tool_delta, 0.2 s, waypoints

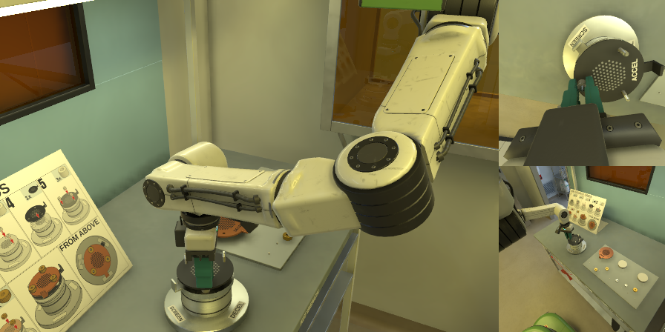R -82 578 689, 0 100 0, 1 0 100, 14. Base. Camera 688, 0 45 89, 100 0 0

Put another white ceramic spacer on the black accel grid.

R500500500500500500515 B500500500
